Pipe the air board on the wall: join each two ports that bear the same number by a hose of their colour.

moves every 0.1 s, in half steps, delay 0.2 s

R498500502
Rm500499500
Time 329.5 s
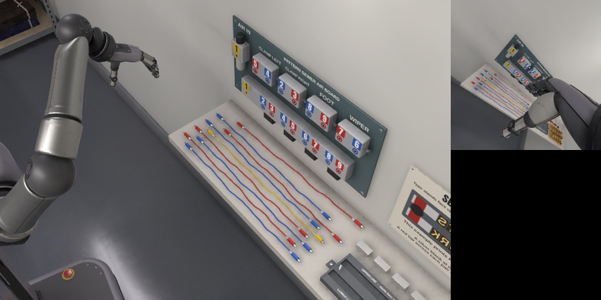C551 R439697472500600500589500546081t513490603i518589604m503590605r489590602e412684392

Ri498500500m500484499r500491501
R498498500i496500500m500463488r500464495
Ri496500500m501453468r502446473
Ri497500500m502464463r502456456
Rm502483472r502479460
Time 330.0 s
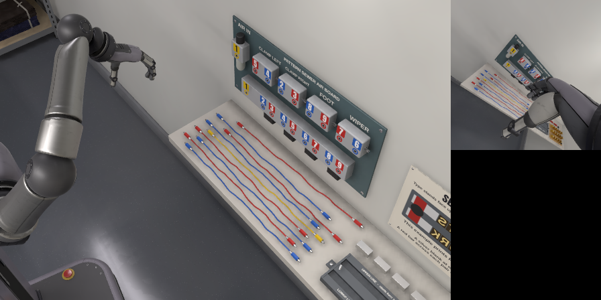C551 R439697472500600500589500546073t513490603i515589604m503563600r489566602e412684392

hold
Rm500498494
Rm500500496r500500497
R498494502
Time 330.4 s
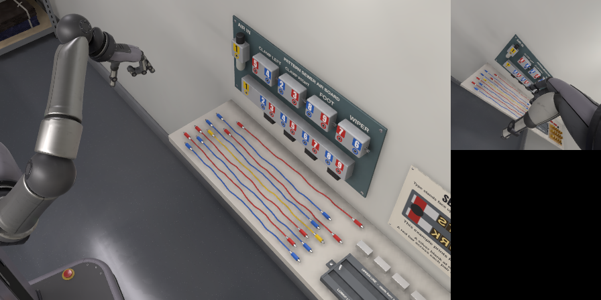C551 R439697472500600500589500546060t513489603i513589604m505536565r491533557e412684392

R498482502e500482500
R498462502e500464500
R496444503e498448502
R496438503e498444502
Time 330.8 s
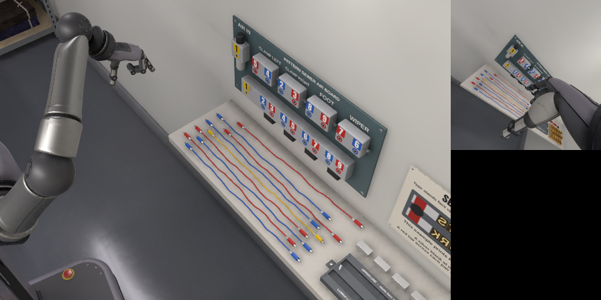C551 R439696472500600500589500546061t513489603i513589604m505537562r491533556e412684392

R496438503e498444502
R498440500e498444502
R498448500e500448498
R498462500e503452495
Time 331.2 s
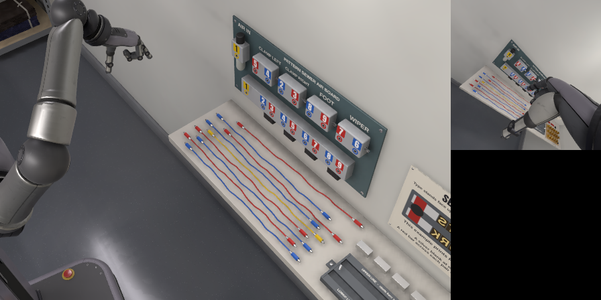C551 R439685472500600500589500546061t513489603i513589604m505537562r491533555e412675393

hold
hold
hold
hold
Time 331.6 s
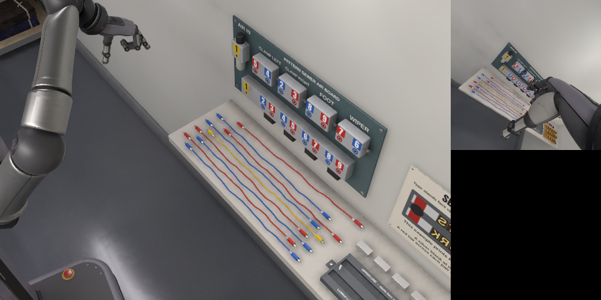C551 R439679472500600500589500546061t513489603i513589604m505537562r491533555e412666392

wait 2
R501502504500502498500
R508514509499506494500
R519536515498514488500e495496507
R530564521497522482500e494494509
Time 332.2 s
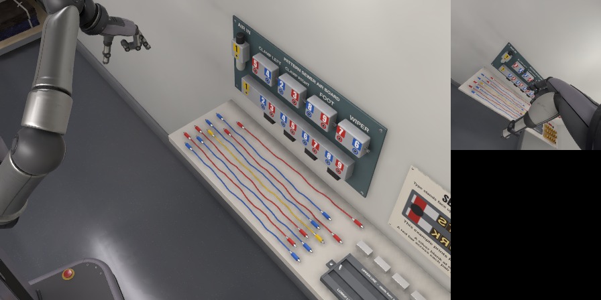C551 R439680472500600500589500545061t513489603i513589604m505537562r491533555e412666392

R542590521495528474500e488490514
R552614517496530468500e487488517
R558634506498528466500e485488519
R559652488498524466500e483486519
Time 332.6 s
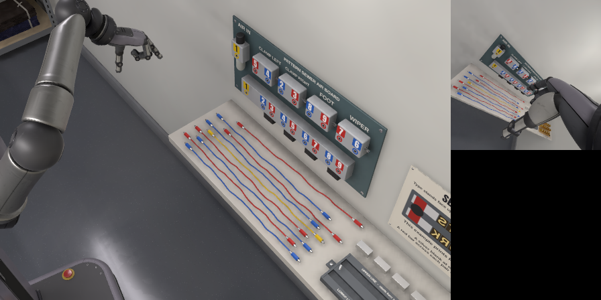C551 R445691475511599497594491534061t513489603i513589604m505537562r491533555e411665394

R555666464499518470500e481486520
R546674439498512478500e479484518
R531674413500508488500e476484516
R515664390502508500500e475484510
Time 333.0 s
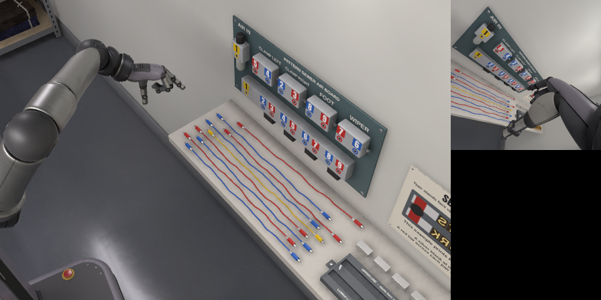C551 R456717472529595493594473521061t513489603i513589604m505537562r491533555e409663397

R499642376504508510500e475484498
R484614375507508519500e475486484
R474586387512506522500e474486470
R467562406514504524500e477488461
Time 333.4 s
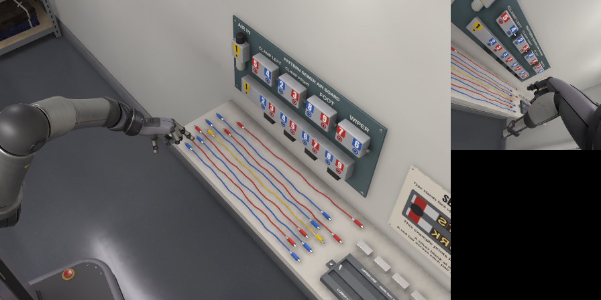C551 R459745454530595493594472517061t513489603i513589604m505537562r491533555e405661399

R465542431514502522500e481492463
R472526456509502517500e485494472
R482514479e491498485
Re495498495
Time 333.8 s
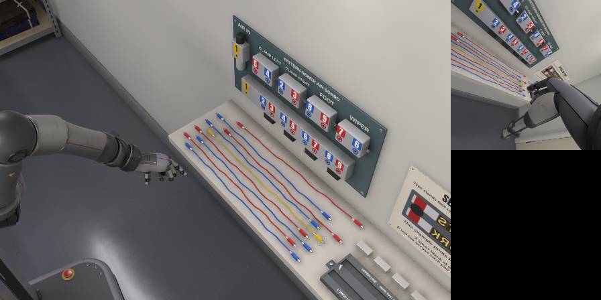C551 R453756438515599501598485513061t513489603i513589604m505537562r491533555e400658392

R498500500500500502500
hold
hold
hold
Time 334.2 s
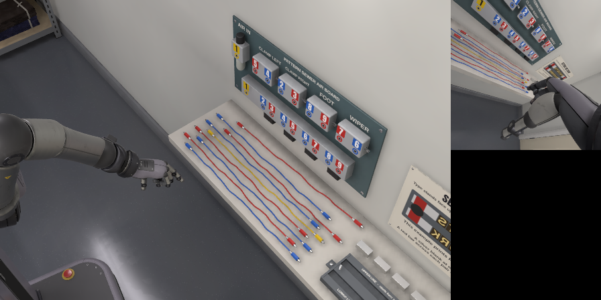C551 R452757437514599502598486513061t513489603i513589604m505537562r491533555e400658391

hold
hold
R496498503
R497498505
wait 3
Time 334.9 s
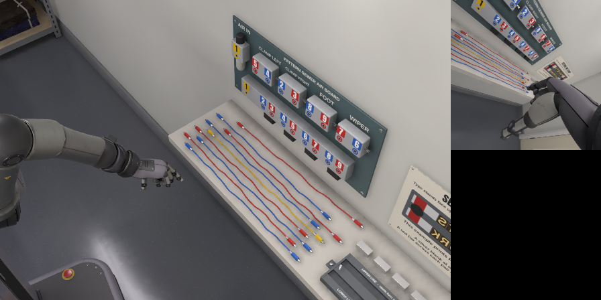C551 R452757437513599502598486513061t513489603i513589604m505537562r491533555e400658391

hold
B504500502
B513500506
B527501511
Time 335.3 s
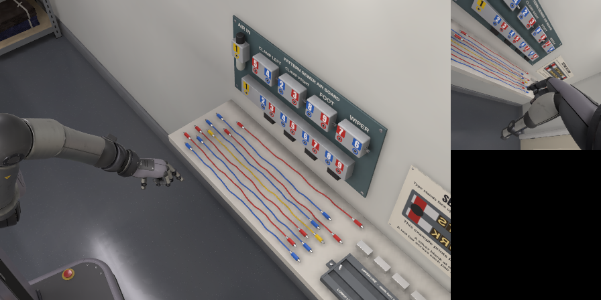C551 R452757437513599502598486513061t513489603i513589604m505537562r491533555e400658391

B540502516
B551502521
B559503524
B564503526
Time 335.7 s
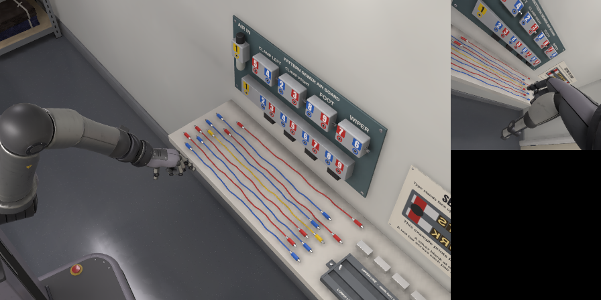C551 R464756450513599503598486517061t513489603i513589604m505537562r491533555e415658402

B566503527
B564503527
B559503525
B552503522
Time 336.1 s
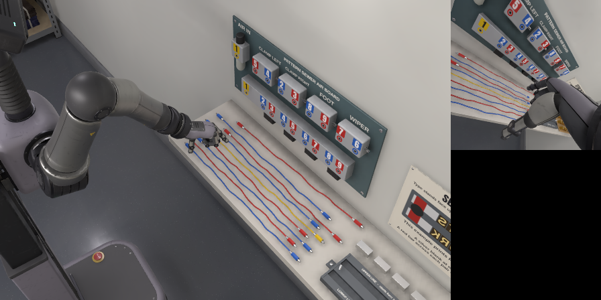C551 R483757471513599503596486524061t513489603i513589604m505537562r491533555e433658417

B542502518
B530501513
B516500507
hold
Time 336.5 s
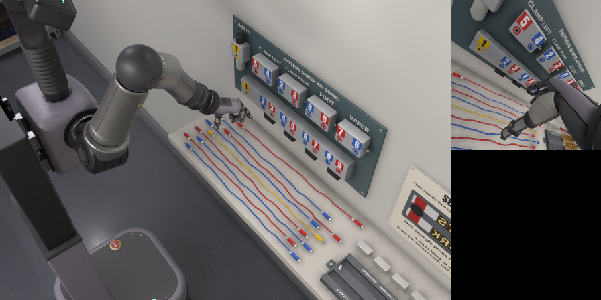C551 R498757491513599504595487529061t513489603i513589604m505537562r491533555e453658435

hold
R496496499
hold
hold
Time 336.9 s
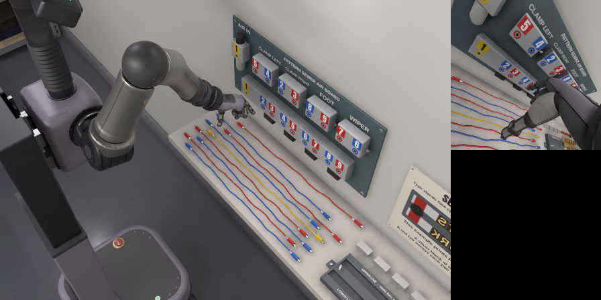C551 R499756492513599504594486530061t513489603i513589604m505537562r491533555e456658438

hold
hold
hold
R500500498502504502500t500508501i500493501
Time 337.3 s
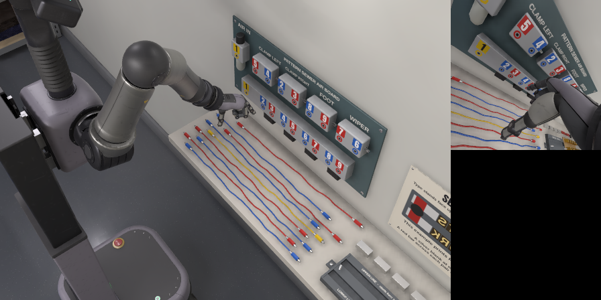C551 R499757492513599504594487530061t513489603i513589604m505537562r491533555e456658438

R503500495507508505500t500511498i500489497
R508502490514514510500t500511495i500486491
R512502486519520513500t500512488i500487486
R513504483523526516500t500511488i500490490
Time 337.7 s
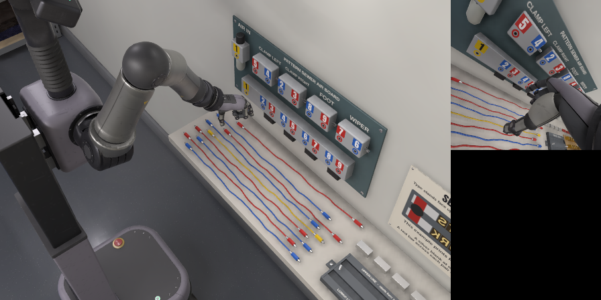C551 R499757492511599506595487527047t513498604i513579604m505537562r491533555e456658437

R515504481526528520500t500511491i500490495
R515506481528530519500t501511496i501490499
R517506479528530519500i501495500
R515506479528530519500t501504500i501496500
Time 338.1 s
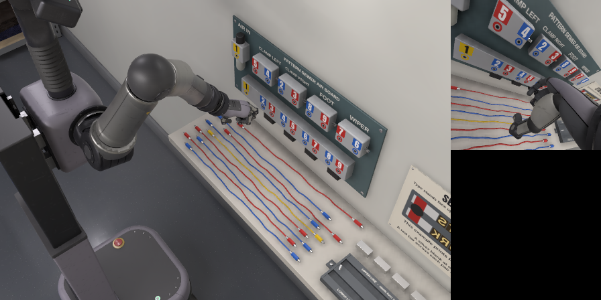C551 R502757489503598519599494512026t513512591i513565592m505537562r491533555e459661431

R515506479528530519500t500501500
R515506479528530519500
R515506479528530519500t500501500
R515506479528530519500t500501499i500497499e495502485
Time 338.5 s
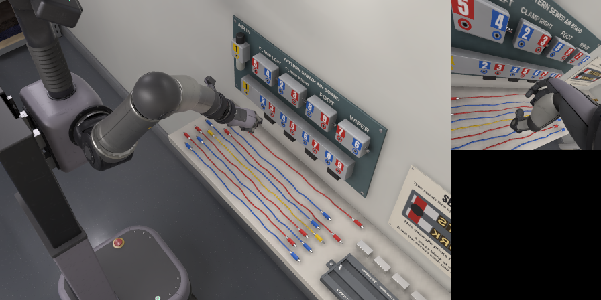C551 R504758486497594535600506494018t514518591i514559592m505537562r491533555e462664422

R515506479526530520500t501507498i501492497m500500498r500501498e482482513
R515506481526530520500t500501500i499501500m499500500r500501500e479474530
R511504484524528518500i499503501m500500501e483482521
R510504486519522515500m500500501r500500501e492492512
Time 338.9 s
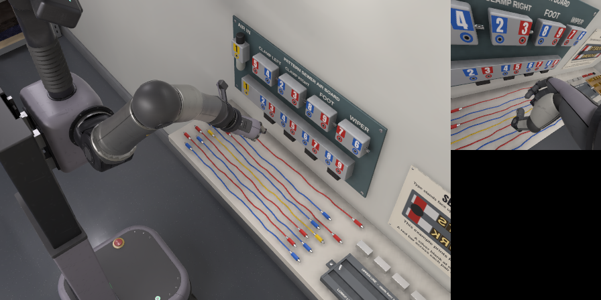C551 R507760483494586551596520478012t514521590i515554590m505537561r491534555e462666418

R508502488514516510500e497496505
hold
R500500498
hold
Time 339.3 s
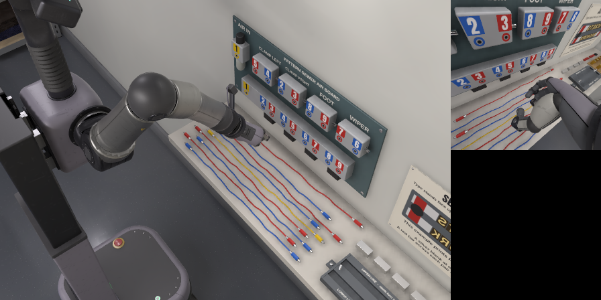C551 R509760480494579561590531469015t514520590i514559592m505537562r491534555e460663421

hold
hold
R502500498498504498500
R505502495495508495500
R510508486490516490500
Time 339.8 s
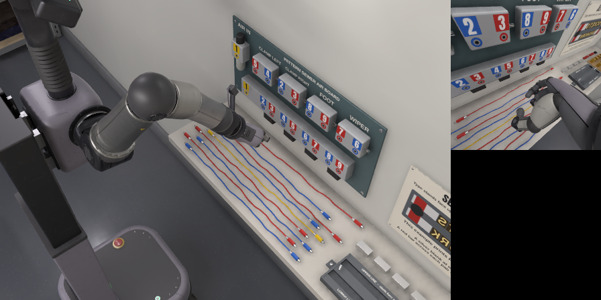C551 R509760480494579561590531469015t514520590i514559592m505537562r491534555e460663421

R515512479485522484500
R518516475482528479500
R521516472480532477500
R522518474480534477500
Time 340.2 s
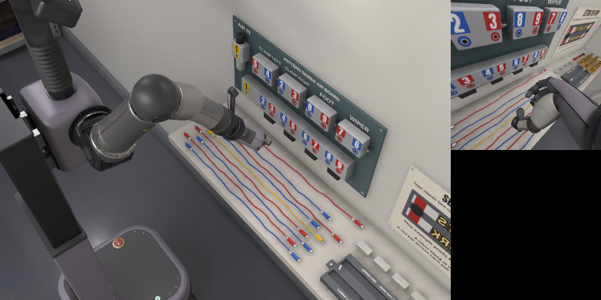C551 R511762477505583556588523459015t514520590i514559592m505537562r491534555e462664421

R523516472480534477500
R523518472479534475500
R523516472479532475500
R522518474479532475500
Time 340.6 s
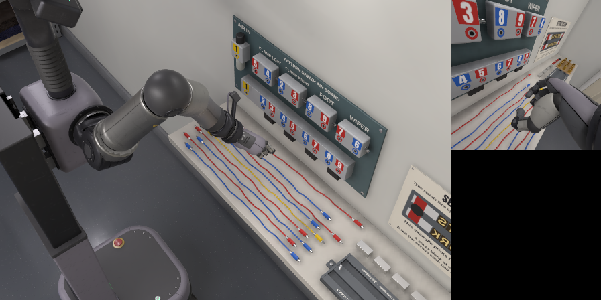C551 R516765472526586543580506440015t514520590i514559592m505537562r491534555e467666426

R522518474480532477500
R522518474480532477500e533532563
R520516476482530479500
R515514481485524482500
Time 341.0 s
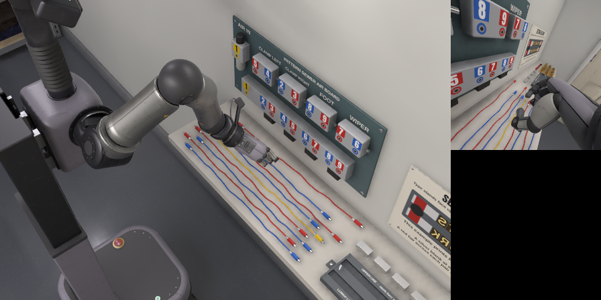C551 R521768466545586526567487426015t514520590i514559592m505537562r491534555e472670437

R510510486490518488500
hold
hold
hold
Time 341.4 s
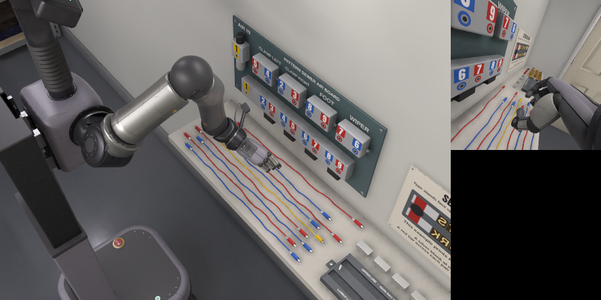C551 R524771462556582511554475419015t514520590i514559592m505537562r491534555e477675446

R498498500
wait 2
R501494494500506500500t500503499i500497499
R505490483502512500500t501513496i502488495m500500498r500500498
R512482463506522499500t500504499i500497499m500500499r500499500
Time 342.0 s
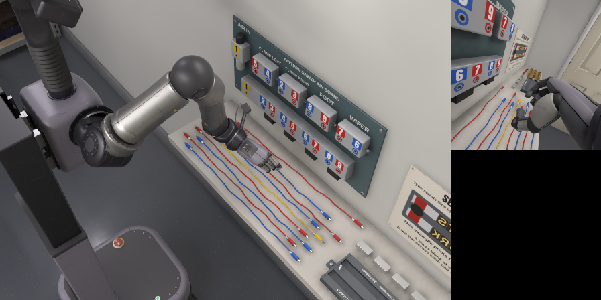C551 R524771462556582511553474419015t514520590i514559591m505537562r491534555e477675446

R515478447508532499500t501513495i502488495m500500498r500500499
R516480432510540498500t500496502i499504503m500500501r500500501
R515488424510544500500t501502499i501495499m500500501r500500499
R514498418510546500500t500493503i499506503m500500502r500500501
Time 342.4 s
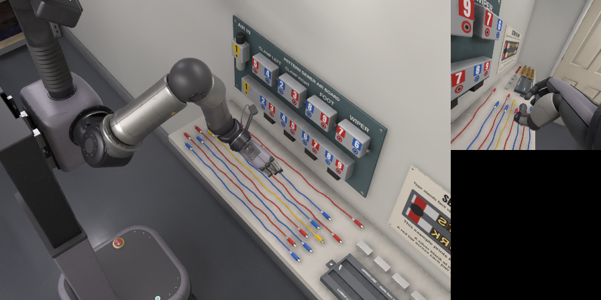C551 R527768455558582506541477412000t514530587i516549588m505537561r491534555e476674443

R512506417510546500500
R508516417508546501500i499505502
R506524420508546499500
R505532424508546499500
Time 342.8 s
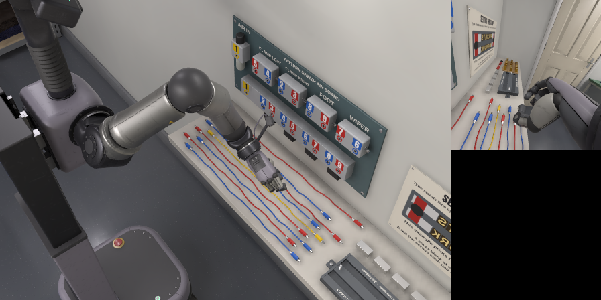C551 R529768441558582496517483403008t515525590i515554591m505536562r491534555e476674436

R506540430510544498500
R505550436510544500500
R504558444510546500500
R502566453510546500500
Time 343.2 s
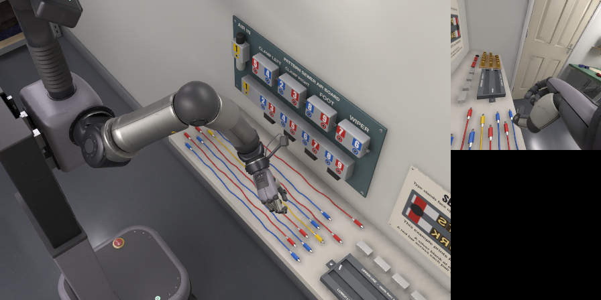C551 R530774428555582485490488401009t515524590i515555592m505537563r491534555e480679431

R501574461510546498500
R501578471510546498500
R501582482510544500500
R501582492510540500500
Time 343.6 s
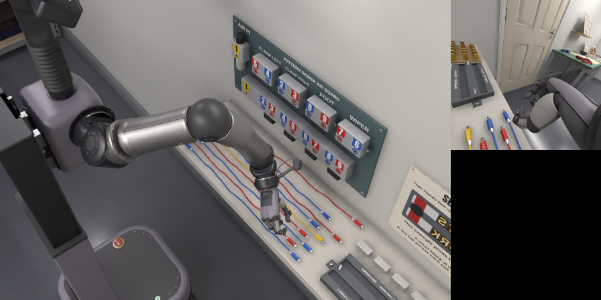C551 R531786419550583475464494407009t515524590i515555592m505537563r491534555e485688428

R500580498508534501500
R500566502506522499500
R498550502504512499500
R498528502
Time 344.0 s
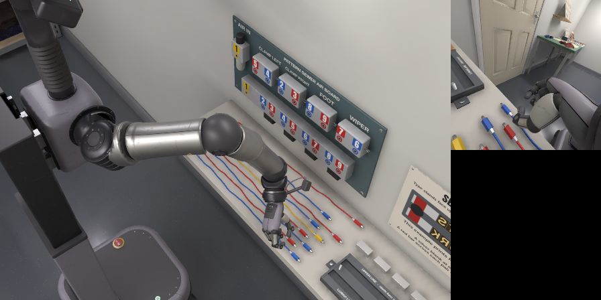C551 R531800417543585469443499418009t515524590i515555592m505537563r491534555e491701429

hold
hold
hold
R511508492
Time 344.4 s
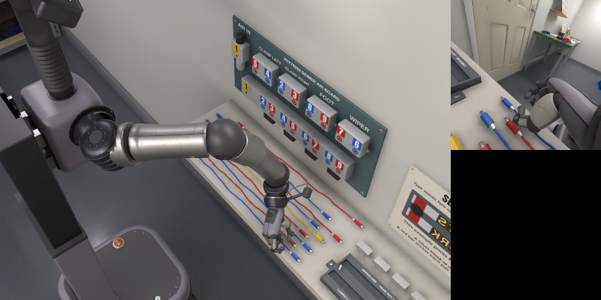C551 R531805418542585469440500420009t515524590i515555592m505537563r491534555e492707431

R524518484
R530528476
R527532479
R518530487
R507526495500500498500
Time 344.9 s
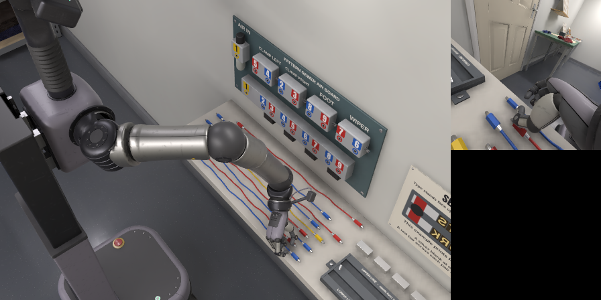C551 R534808415542585469440500420009t515524590i515555592m505537563r491534555e493710431

hold
R498506500
hold
Rt500504500i500496500
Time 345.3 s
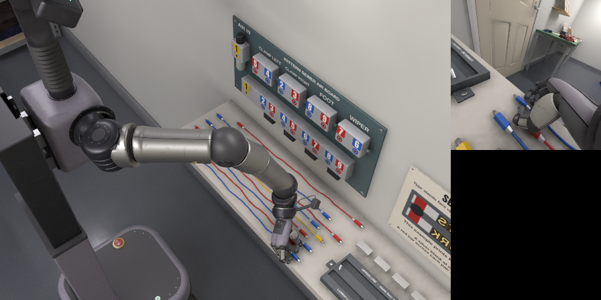C551 R537813413543585468440500420009t515524590i515555592m505537563r491534555e494715432

Rt500505500i501495500
hold
Ri501495500
Rt500497500i500499500
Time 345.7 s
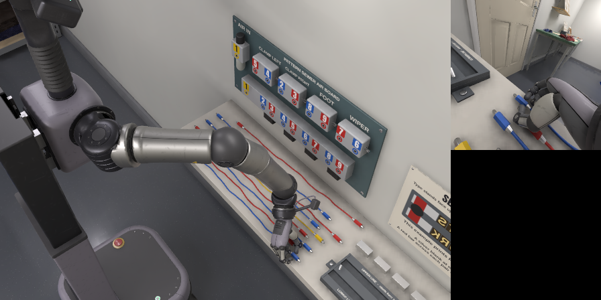C551 R537813413543585468440500420005t515526590i515552592m505537563r491534555e494716432

Rt500504497i501494496m500500498r500500499
Rt501511494i502489493m500500497r500500497
Rt502516491i503486491
Rt502516492i502485491m500500497
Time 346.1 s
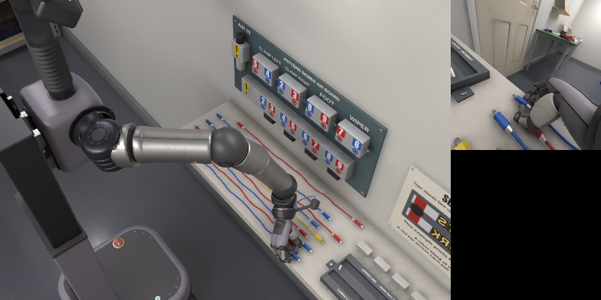C551 R537813413543585468440500420003t515527590i516549591m505537562r491534555e494715432

Rt502512494i502488493m500500497r500500498
R498496500t502509496i502491496r500500498
R500488502t502511494i502489494m500500497r500500498
R502474502t502509496i502491496r500500498
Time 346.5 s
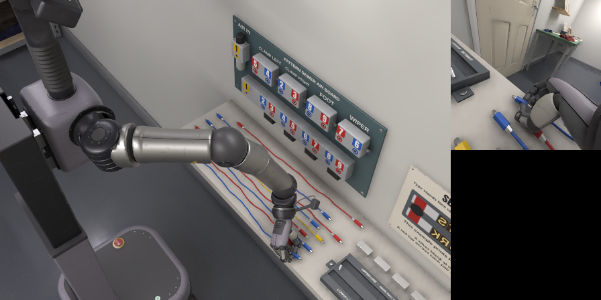C551 R537813414543585468440500420001t514529590i516547590m505537558r491534552e494715432

R505460505i500491495m500500497r500501498
R508454509r500501498
R508466509m500500498r500501498
hold
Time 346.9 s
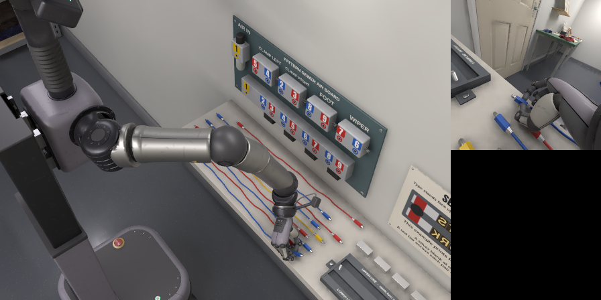C551 R537810414543585469440500420001t514529590i517547591m505537555r491534550e493713431

hold
Rt501509495m500501499r500501499
hold
hold
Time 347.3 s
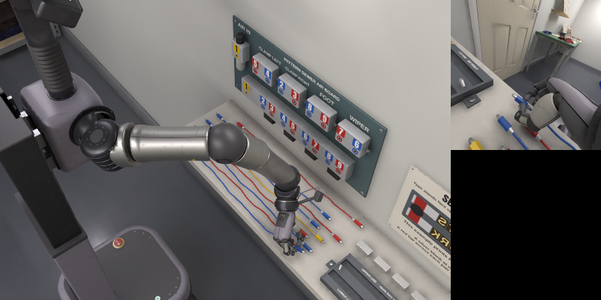C551 R538806415543585468440500420001t515529590i516547591m505537553r491535548e493710431

hold
hold
R498498498
hold
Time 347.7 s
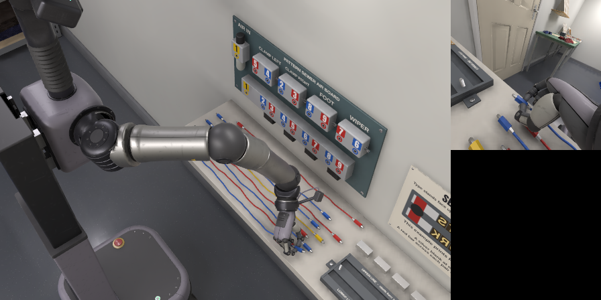C551 R538806415543585468440500420001t515529589i515547591m505538553r491536547e493710431

hold
hold
hold
hold
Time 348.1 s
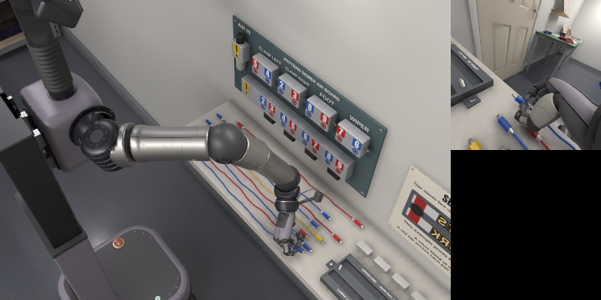C551 R538806415543585468440500420001t515529589i515547592m505538553r491536547e493710431

R496484503500498500500
R493470507500496500500t501508496i502490493
R490442514502488502500
R484418523507478503500
R478400536509468503500
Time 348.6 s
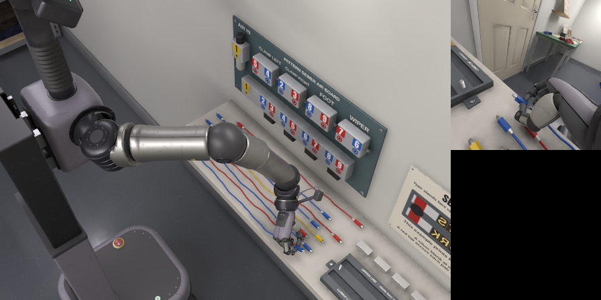C551 R538803415543585469442500419001t515529589i517547592m505538553r491536547e492706429

R472394548511462504500
R466398563511460504500t501511495i500489492
R465406575513458504500t502513493i500487490
R461418588513456504500t502515492i501485489
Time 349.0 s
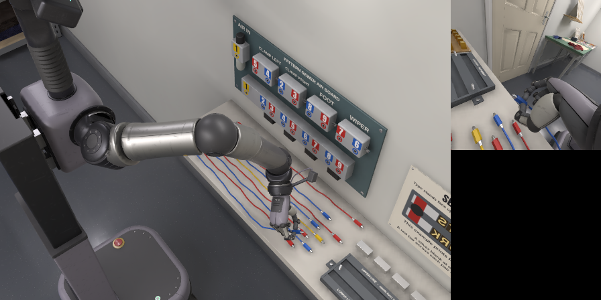C551 R535789421546587480455503411001t515529590i518547591m505538553r491536547e487694424

R458428597513456504500t503517490i504483487
R454438606511456504500t503519488i504482485
R452448610511456504500t503520488i504481484
R453460614513456504500
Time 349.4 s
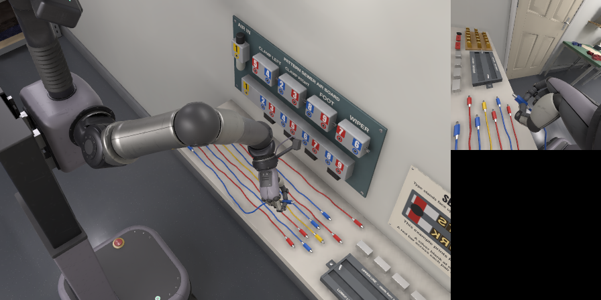C551 R529774435547588499479510403001t515529590i516547591m505538553r491536547e479682420

R455470614513456504500t502519489i504483486
R457478615513458504500t502517490i504484488
R459486615513458504500t502515492i503486490r500500499
R460494617513458504500t501510495i502490493m500501499r500501499
